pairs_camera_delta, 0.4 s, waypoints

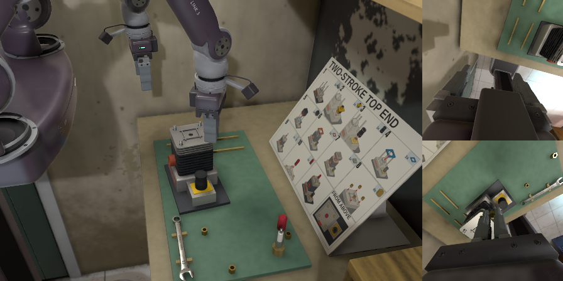R 1 -13 850, 0 82 58, -21 57 -80, 12. L -191 -177 1034, 0 81 58, 30 56 -78, 94. Base. Camera 677, 0 -81 -58

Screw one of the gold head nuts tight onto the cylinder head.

R: position x=-11 y=-29 z=+24 rotation rx=+0.0 ry=-27.1 rz=-18.8 grip=-5 | L: position x=+0 y=+0 z=+0 | base forward=+0 left=+0 turn_left=+0.0
